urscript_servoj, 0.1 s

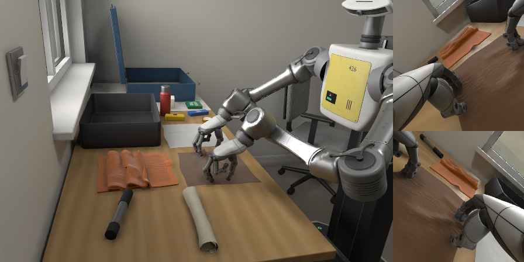R joints 40 36 -55 120 20 -92 71, 599 -106 16, 0 0 -100, 100 2 0, 45, tips 14 21 133, 25 83 135, 7 82 134, -11 43 70. L joints 50 43 -67 118 26 -82 78, 616 98 16, 0 -1 -100, -100 7 0, 42, tips 14 -24 134, 26 -82 135, 7 -82 135, -11 -43 70. Torso joints 642. Base. Camera 953 1004 551, -24 -90 -36, -97 24 5
servoj([0.7060, 0.6368, -0.9670, 2.0868, 0.3490, -1.5999, 1.2351]) # right
rq_move(145) # right
set_thumb([0.014, 0.021, 0.133]) # right
set_index([0.025, 0.083, 0.135]) # right
set_middle([0.007, 0.082, 0.134]) # right
set_ring([-0.011, 0.043, 0.070]) # right
servoj([0.8789, 0.7440, -1.1636, 2.0532, 0.4530, -1.4384, 1.3633]) # left
rq_move(153) # left
set_thumb([0.014, -0.024, 0.134]) # left
set_index([0.026, -0.082, 0.135]) # left
set_middle([0.007, -0.082, 0.135]) # left
set_ring([-0.011, -0.043, 0.070]) # left
set_torso([0.642])
set_base([0.000, 0.000, 0.0000])

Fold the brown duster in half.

servoj([0.7017, 0.6366, -0.9689, 2.0868, 0.3502, -1.5998, 1.2355]) # right
rq_move(255) # right
set_thumb([0.017, 0.056, 0.123]) # right
set_index([0.024, 0.064, 0.131]) # right
set_middle([0.006, 0.065, 0.130]) # right
set_ring([-0.011, 0.043, 0.067]) # right
servoj([0.8763, 0.7444, -1.1650, 2.0556, 0.4577, -1.4417, 1.3630]) # left
rq_move(255) # left
set_thumb([0.017, -0.053, 0.125]) # left
set_index([0.024, -0.065, 0.132]) # left
set_middle([0.006, -0.066, 0.131]) # left
set_ring([-0.011, -0.043, 0.067]) # left
set_base([0.000, 0.000, -0.0001])
